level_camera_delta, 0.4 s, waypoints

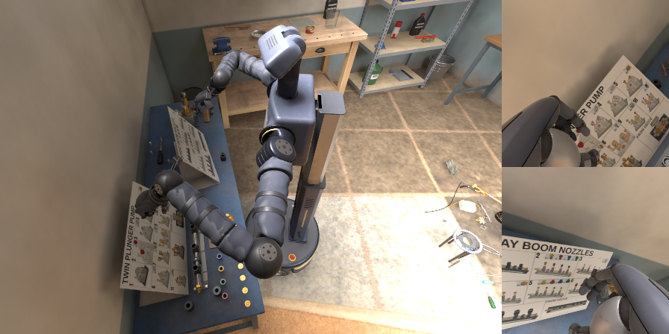R -245 725 933, 0 100 0, -95 0 32, 41, tips 15 19 125, 24 75 125, 6 75 125, -10 41 66, -21 39 60. L -338 708 400, 0 100 0, 99 0 -13, 11, tips 15 -28 125, 15 -65 126, 6 -43 74, -10 -40 66, -21 -39 60. Base. Camera 1860, -3 77 63, 100 4 0

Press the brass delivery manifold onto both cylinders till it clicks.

R501500501500502500501t500500500i500499500m500500500l499500500 L500500501501501500499t500500500i500500500m500500500r500500500l500500500 B485498633
